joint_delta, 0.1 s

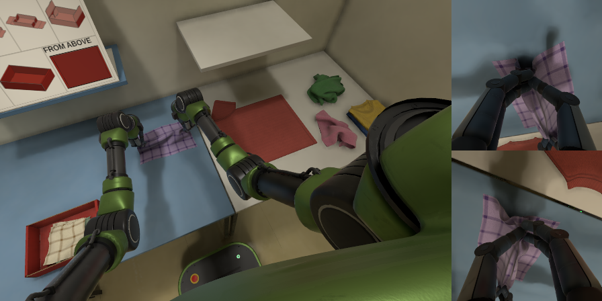R joints -9 28 69 11 -59 163, 691 -102 58, -1 0 -100, -92 -40 1, 0, tips 0 -11 144, 12 0 145, -12 0 145. L joints -10 28 69 11 -58 164, 694 101 58, 0 0 -100, 92 -40 0, 0, tips 0 11 143, 12 1 145, -12 2 144. Torso joints 653. Base. Camera 97 -28 842, 46 -21 -86, -41 -91 0

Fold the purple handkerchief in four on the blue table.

R500478557503462497500t500522489i500484491m500485492 L498477559499463504501t500479489i500516491m500513493 B500500500
